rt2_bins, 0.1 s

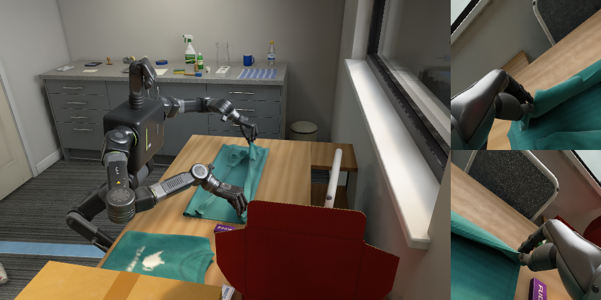R 568 -245 56, 34 0 -94, 94 0 34, 0, tips 15 38 125, 22 51 126, 8 51 126, -13 47 122, -28 49 109. L 521 260 115, 21 0 -98, -98 0 -21, 0, tips 16 -38 125, 22 -51 126, 4 -47 125, -13 -47 122, -28 -49 109. Base. Camera 806 -1338 879, -23 86 -45, 97 24 -4

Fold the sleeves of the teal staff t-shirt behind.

0 126 128 127 128 128 128 253 128 128 128 128 128 128 128 128 128 128 128 128 128 128 128 122 128 123 128 128 128 255 128 128 128 128 128 128 128 128 128 128 128 128 128 128 128 128 128 128
